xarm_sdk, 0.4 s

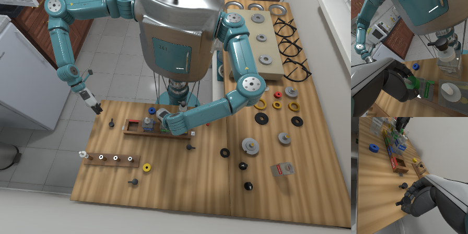R 475 -302 74, 0 0 -100, 59 81 0, 19, tips 15 30 124, 23 64 125, 6 64 125. L 452 82 127, 0 0 -100, 50 87 0, 31, tips 15 -25 124, 24 -71 125, 6 -71 124. Base. Camera 750 233 893, -40 -14 -90, -33 94 1
right.set_servo_cartesian([474.8, -301.8, 74.3, 179.9, 0.0, 143.8])
right.set_gripper_position(169)
right.move_thumb(14.7, 30.1, 124.0)
right.move_index(23.1, 64.3, 125.2)
right.move_middle(6.3, 64.2, 124.8)
left.set_servo_cartesian([451.9, 81.6, 127.3, 179.8, -0.2, 150.2])
left.set_gripper_position(278)
left.move_thumb(15.1, -24.7, 123.7)
left.move_index(23.7, -71.3, 125.1)
left.move_middle(6.0, -70.9, 124.5)
base.move(0.0, 0.0, 0.0)

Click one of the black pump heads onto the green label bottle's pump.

right.set_servo_cartesian([474.7, -302.0, 74.3, 179.8, 0.0, 143.8])
right.set_gripper_position(38)
right.move_thumb(18.0, 53.2, 116.0)
right.move_index(21.3, 52.0, 121.2)
right.move_middle(6.1, 55.1, 121.5)
left.set_servo_cartesian([451.5, 81.4, 126.5, 179.7, -0.3, 103.2])
left.set_gripper_position(144)
left.move_thumb(17.1, -48.1, 116.6)
left.move_index(22.0, -58.2, 122.0)
left.move_middle(6.0, -59.8, 120.5)
